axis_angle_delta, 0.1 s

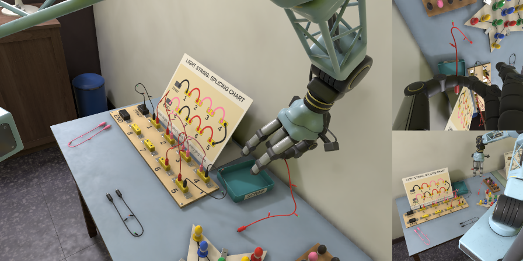R 600 -504 256, 2 16 -99, -75 66 9, 0, tips 0 -11 158, 30 94 176, 0 5 161, -30 94 176. Base. Camera -15 -559 751, 70 36 -61, 52 -85 9

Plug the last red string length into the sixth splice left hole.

position: 0.9 0.3 5.5; rotation: -0.90 -0.18 0.39 3.8; thumb: 0.0 1.6 -1.1; index: 0.0 0.1 0.0; middle: 0.0 -2.5 -1.9; ring: 0.0 0.1 0.0
